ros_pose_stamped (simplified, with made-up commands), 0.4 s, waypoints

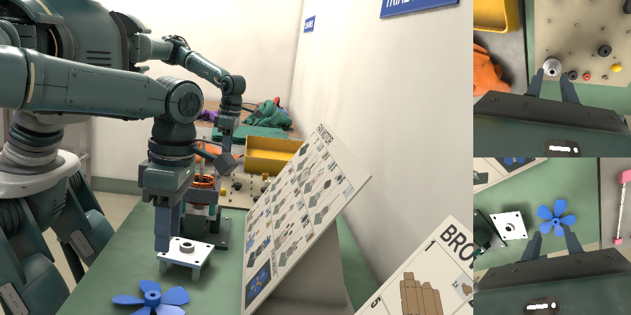R 361 -300 125, 1 1 -100, 1 -100 -1, 43. L 337 376 85, 0 0 -100, -1 -100 0, 33. Base. Camera 520 -864 421, -12 96 -27, 98 15 11
right_pose: {position: {x: 0.3606, y: -0.3002, z: 0.1249}, orientation: {x: -1.000, y: -0.004, z: -0.004, w: 0.004}}
right_gripper: {position: 0.0433}
left_pose: {position: {x: 0.3374, y: 0.3760, z: 0.0851}, orientation: {x: 1.000, y: -0.006, z: 0.001, w: 0.000}}
left_gripper: {position: 0.0328}
base: {forward: 0.0000, left: 0.0000, turn_left: 0.000}

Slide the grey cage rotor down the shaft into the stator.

right_pose: {position: {x: 0.3608, y: -0.3001, z: 0.1249}, orientation: {x: -1.000, y: -0.004, z: -0.004, w: 0.004}}
left_pose: {position: {x: 0.3369, y: 0.3759, z: 0.0620}, orientation: {x: 1.000, y: -0.006, z: 0.001, w: 0.000}}
base: {forward: -0.0001, left: -0.0001, turn_left: 0.000}
